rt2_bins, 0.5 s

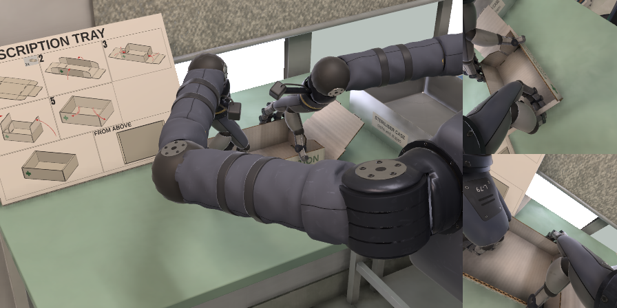R 604 -9 49, 0 14 -99, 99 -10 -2, 96, tips 14 -36 106, 20 126 109, 4 128 110, -13 125 110, -29 120 90. L 600 152 36, 5 45 -89, 9 89 45, 7, tips 15 -36 121, 23 -58 122, 5 -59 121, -10 -40 62, -21 -40 56. Base. Camera -472 782 882, 72 -44 -54, -53 -84 -1

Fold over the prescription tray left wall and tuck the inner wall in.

0 128 128 128 128 128 128 0 129 128 128 128 128 128 128 128 128 128 128 128 128 128 128 129 131 129 103 131 128 255 128 125 128 127 131 127 128 130 128 128 128 126 128 128 126 128 128 128
